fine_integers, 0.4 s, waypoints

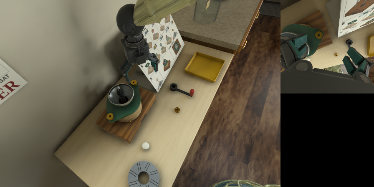R 826 -141 199, 0 -1 -100, -55 -83 1, 112. Camera 526 183 675, 41 -41 -82, -80 -58 -12
82588,-14097,19903,29944,-9038,-1,11199

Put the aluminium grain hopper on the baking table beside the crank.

84746,-5186,20696,28020,-13978,73,11200
